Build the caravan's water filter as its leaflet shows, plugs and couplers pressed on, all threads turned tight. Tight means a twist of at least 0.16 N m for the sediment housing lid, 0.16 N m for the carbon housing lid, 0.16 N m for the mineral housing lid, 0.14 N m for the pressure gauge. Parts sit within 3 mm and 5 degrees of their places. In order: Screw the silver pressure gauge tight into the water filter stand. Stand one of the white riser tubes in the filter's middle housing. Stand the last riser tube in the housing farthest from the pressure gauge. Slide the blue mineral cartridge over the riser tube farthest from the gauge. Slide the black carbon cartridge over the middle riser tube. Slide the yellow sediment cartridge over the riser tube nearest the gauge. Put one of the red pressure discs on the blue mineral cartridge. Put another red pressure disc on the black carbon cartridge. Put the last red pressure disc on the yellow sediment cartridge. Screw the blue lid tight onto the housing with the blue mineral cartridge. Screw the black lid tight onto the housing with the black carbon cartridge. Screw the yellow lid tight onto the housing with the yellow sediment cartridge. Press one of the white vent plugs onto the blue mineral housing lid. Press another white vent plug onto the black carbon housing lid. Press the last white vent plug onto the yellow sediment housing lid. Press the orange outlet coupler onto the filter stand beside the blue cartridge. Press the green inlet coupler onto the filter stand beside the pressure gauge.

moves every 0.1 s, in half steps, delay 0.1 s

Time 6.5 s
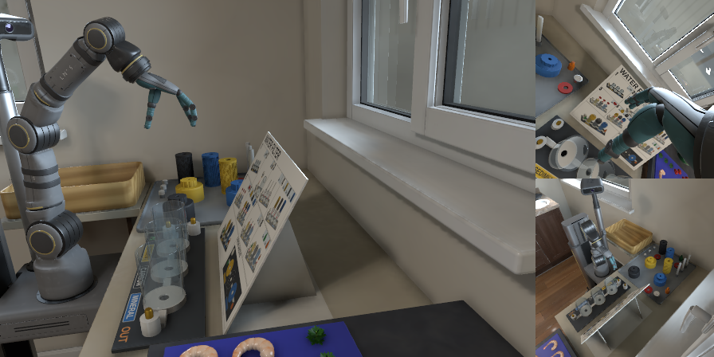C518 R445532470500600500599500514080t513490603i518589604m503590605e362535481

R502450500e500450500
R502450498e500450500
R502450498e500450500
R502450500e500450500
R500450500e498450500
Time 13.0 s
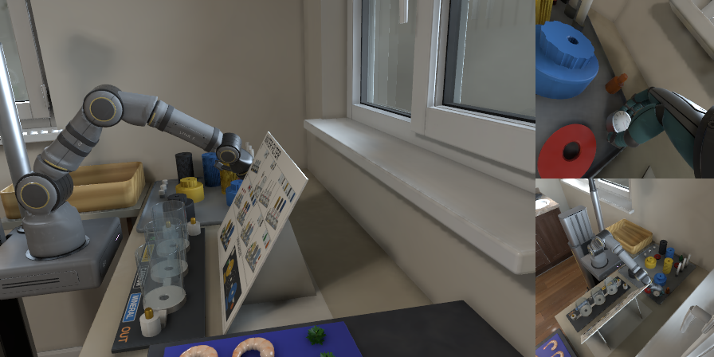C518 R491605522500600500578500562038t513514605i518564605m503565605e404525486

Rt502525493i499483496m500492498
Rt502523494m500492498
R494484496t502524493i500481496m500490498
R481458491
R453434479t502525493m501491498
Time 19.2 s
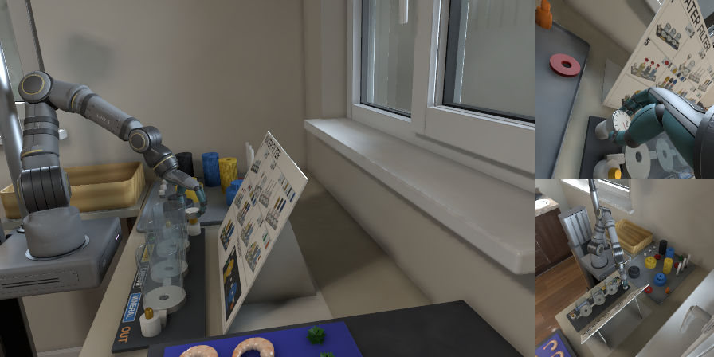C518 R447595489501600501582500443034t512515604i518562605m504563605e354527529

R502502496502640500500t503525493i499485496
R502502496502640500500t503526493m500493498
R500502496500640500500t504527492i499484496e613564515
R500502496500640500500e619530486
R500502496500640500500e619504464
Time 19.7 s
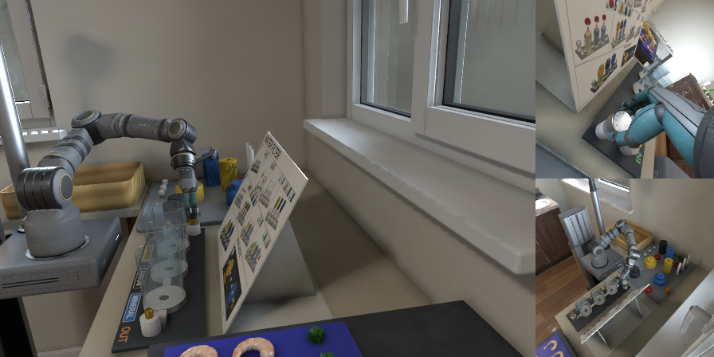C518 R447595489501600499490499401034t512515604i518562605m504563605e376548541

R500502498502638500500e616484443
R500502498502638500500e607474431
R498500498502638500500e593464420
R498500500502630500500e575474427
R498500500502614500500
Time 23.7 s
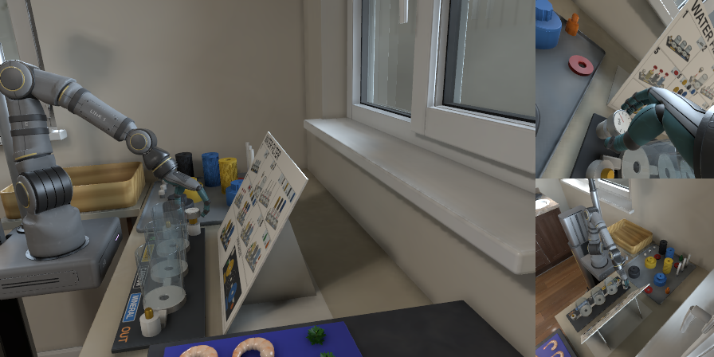C518 R447595489500600501600500491054t513506604i518572605m503572605e354508491

R500500496500418500500
R500502498500416500500
R502500498500402500500
R502498498500384498500
R504496496500368498500
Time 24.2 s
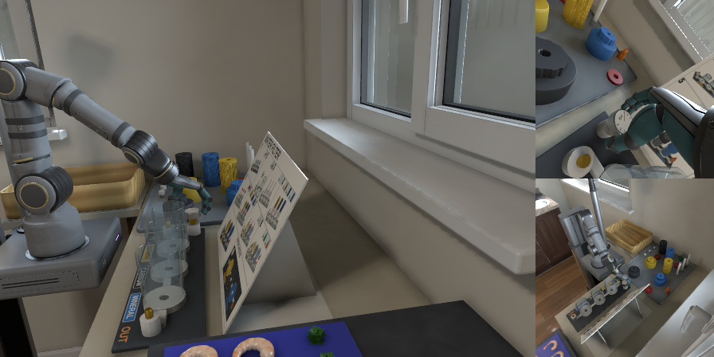C518 R446596489498600500582501557054t513506604i518572605m503572605e362507481

R502498496500362498500
R500500496500362498500
R498500498502362500500e607530491
R500500498502364500500
R500500498502364500500
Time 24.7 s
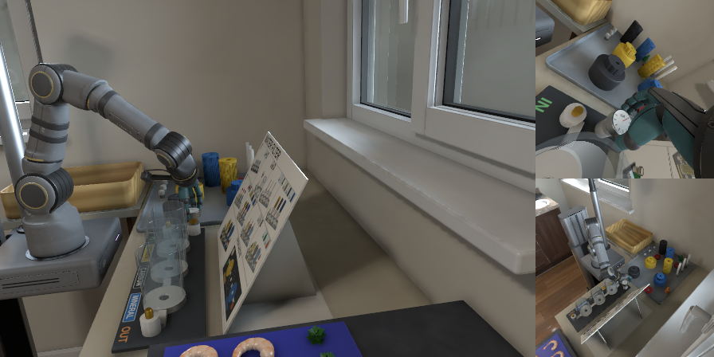C518 R446595489500600499502501600054t513506604i518572605m503572605e381511480

R500500498500364500500
R500500498500364500500
R502500498500364500500
R502500498500366500500
R502500500500382500500
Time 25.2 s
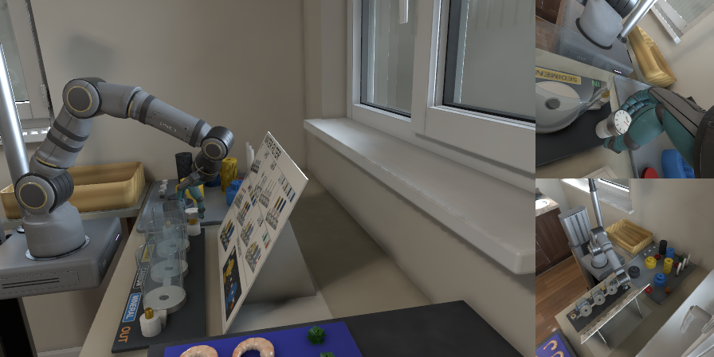C518 R447596488500600500410500543054t513506604i518572605m503572605e399520482

R500500500500402502500e514512501
R500500500500426502500e508508474
R502498498500456500500
hold
hold
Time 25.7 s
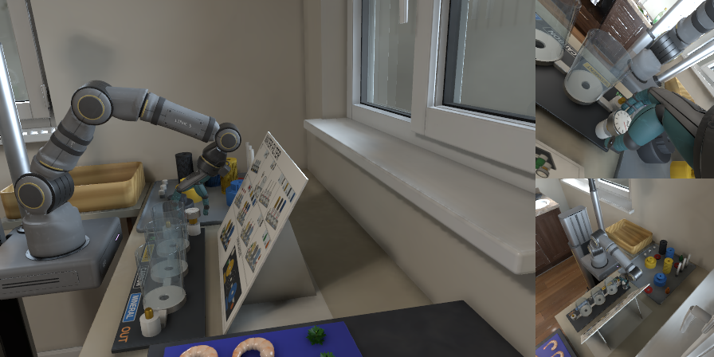C518 R447595488500600500400500493054t513506604i518572605m503572605e401522480

hold
Rt500502500i500498500m500498500
Rt500508500i500492500m500493500
Rt500508500i500492500m500492500
Rt500507500i500496500m500498500
Rt499500500m500499500
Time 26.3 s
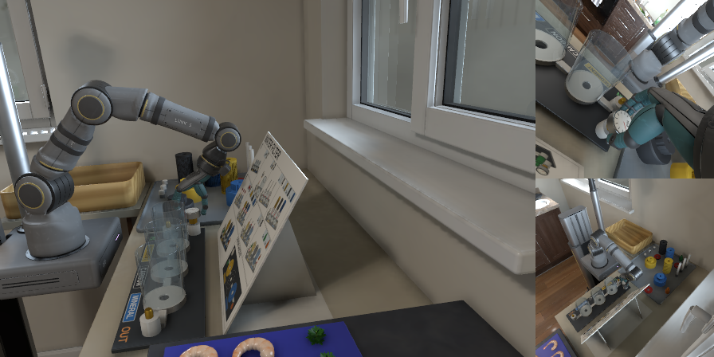C518 R447595488500600500400500492040t513513604i518565605m503566605e401522480

Rt500504500i500495500m500495500
Rm500495500
Rt500504500i500501500m501500500
Rt501508499i499495499m500498499
Rt501518496i499488497m500494498
R500500500500502500500t502526492i499481495m500490497
R500500500500526500500
R500500500500558500500t502526493i499481496m501489498
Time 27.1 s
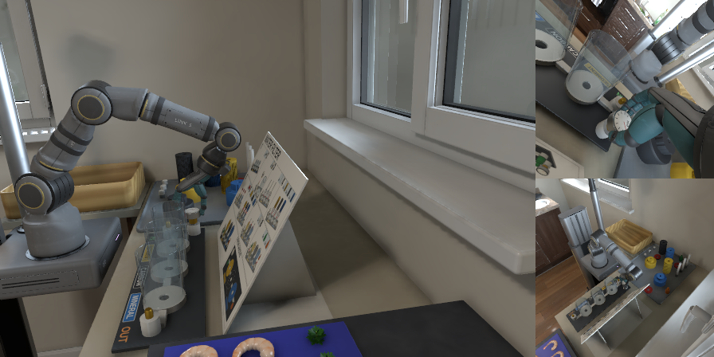C518 R447595488500600500400500493034t513516604i518563605m503564605e401522479

R498500500500594500500
R498500500500618500500t502526492
R500500500500632500500t502525493i500483496m500491498
R500500500500638500500t502523494i500485497m500492498
R502500502500638500500t501520495i499487497m500493498
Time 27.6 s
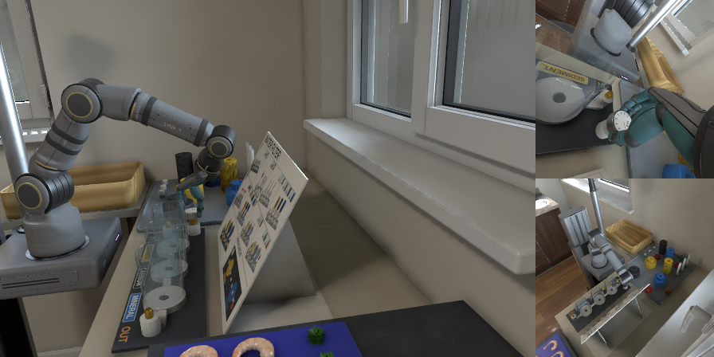C518 R446595488500600500424500565034t513516604i518562605m503563605e395518475

R502500502500638500500t501518496i499488497
R502500502500638500500t501517496i499489497m500494498
R502500500500638500500
R502500500500638500500t501519495i499488497m500494498
R504500500500638500500t501526493i499484496m500492498
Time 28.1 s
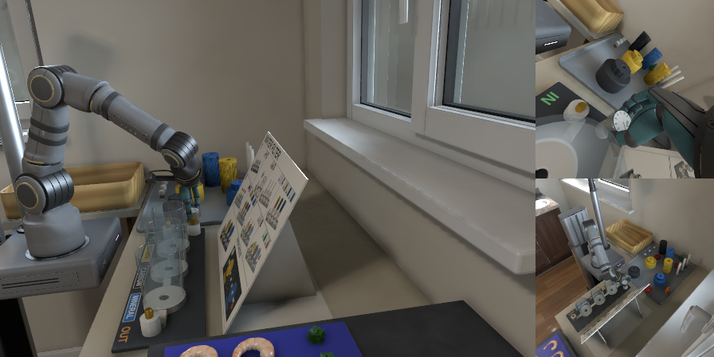C518 R446596489500600500509500600035t513515604i519562605m503563605e380511476

R504500500500638500500t501527492i499483496m500491498
R504500498500636500500
R504500498500624498500t502527492m501491498
R504500498500610498500e441502548
R504498498500598498500
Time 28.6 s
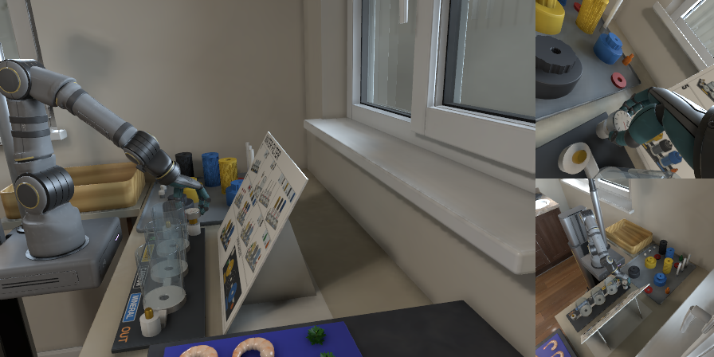C518 R446596489499600500593500536034t512516604i519562605m503563605e357507486

R504498498500594500500t502525493i498484496
R504496498500594500500t502523494m500491498
R504498498500598500500t502522495i498486497m500492498
R504498498500610500500t502521495i499487497m500493498
R502500496500624500500t501519496i499488498
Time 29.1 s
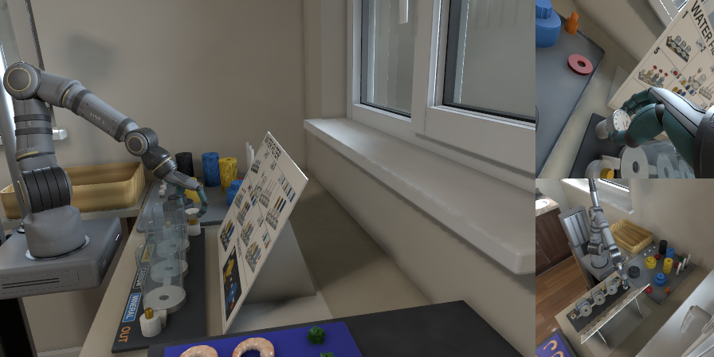C518 R447595489500600500596500472034t513515604i518562605m503563605e353512505

R502502496502636500500t501518496i499489498m500494498e547634665
R502502496502640500500t501517496i499490498
R502502496502640500500m500495499
R500500496500638500500t501519495i499489497m501494498
R500500498500638500500t502525494i499485497m501492498
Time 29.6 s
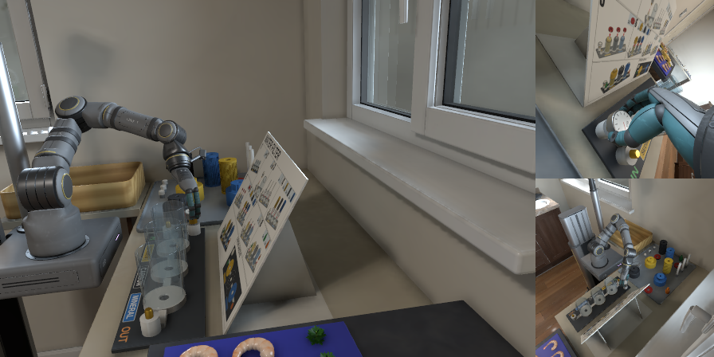C518 R447596489500600500519500402035t512515604i518562605m503563605e368541539

R500500498500640500500t503528492i499484496
R500500498502640500500m500492498e621520462
R500500498502638500500e612486437
R500500498504638500500e597468422
R498500500502636500500t503526493e583474423
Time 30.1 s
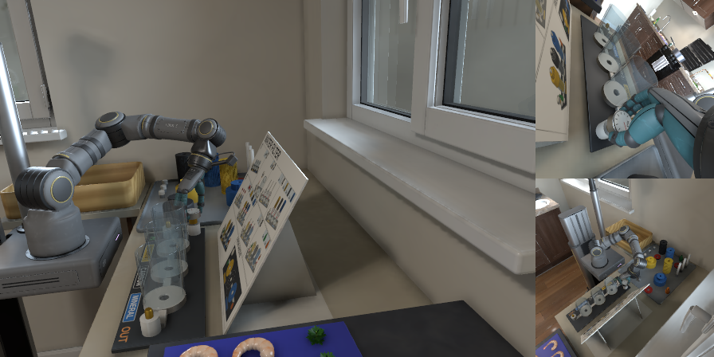C518 R447596488500600499424499435034t512515604i518562605m503563605e394545531

R500500500502626500500t503524494i499485497e563480432
R500498500502606500500t503523494i499486497m501493498e542480445
R500498500502570498500t503521495i500488497
R502498500502536498500t503520495m501494498
Rt503519496i499489498
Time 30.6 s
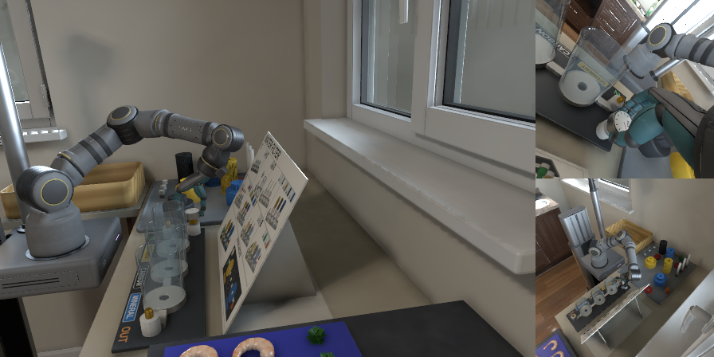C518 R447596488499600499400499510034t512515604i518562605m503563605e403542521

Ri499488497
Rt504523494i499486497m500492498
Rt503519496i499488498m500493499
Rt501507499i499496499m500497499
Rt500499500i500501500m500501500
Rt500499500i500501500
Rt500498500i500502500m500502500
Rt500498500i500502500m500502500
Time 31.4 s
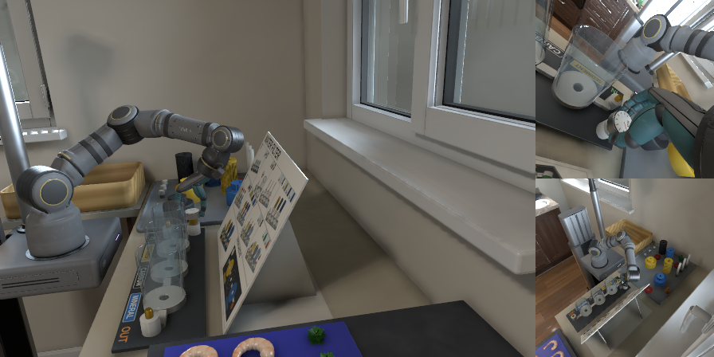C518 R447596488499600500401499512039t511513604i518565605m503565605e403542520

Rt500494500i500505500m500505500
Rt501492500i500508500m500508500
R500500500t501494500i500506500m500506500
Rt501497500m500503500
R500500500500496500500
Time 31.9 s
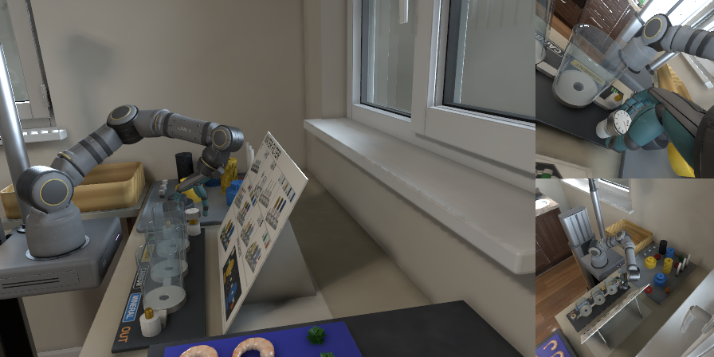C518 R447596488500600500401500512054t512506604i518572605m503573605e403542520

R500498500500470500500
R502498500500438500500
R502500500500404500500e458484529
R502500500500380500500
R500500500500368500500
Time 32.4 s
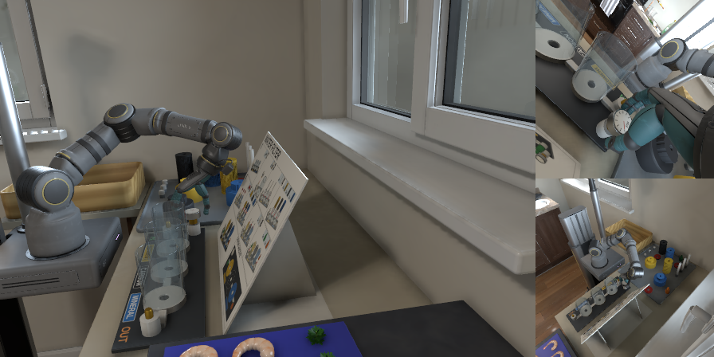C518 R447596488500600500407500463054t512506604i518572605m503573605e397539525

R500498500500362500500
R502498500500362500500e391448519
R502498500498360500500
R500498498498362500500
R500498500498362500500
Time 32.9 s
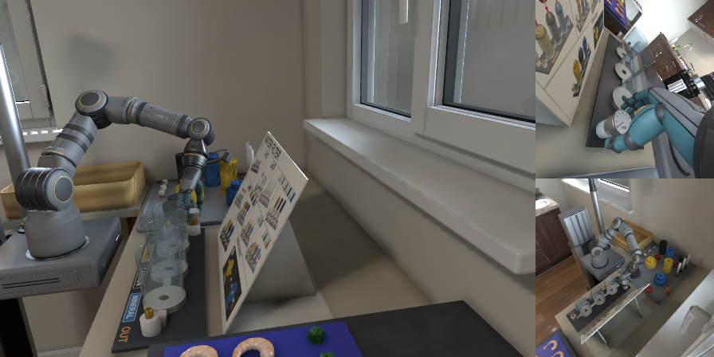C518 R447596489500600500485500401054t512506604i518572605m503573605e374528528

R500500500500362500500
R500500500500362500500
R500502500500364500500
R500502502500366498500
R500504502502382500500
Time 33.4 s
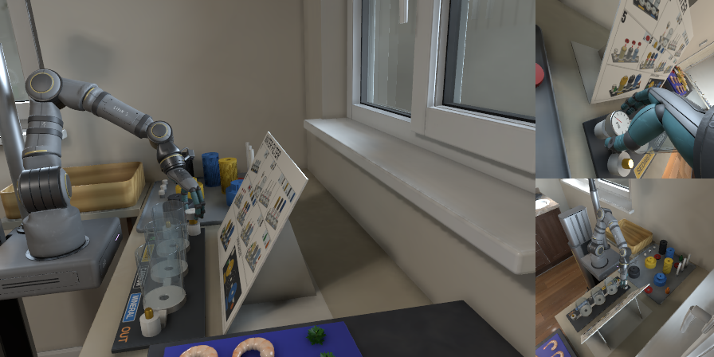C518 R447595489500600500578500438054t512506604i518572605m503573605e355513508

R498504502500400500500e485466393
R500502500500414500500e498478414
R500498498500420498500
R502498496500422498500
R500500496498422500500
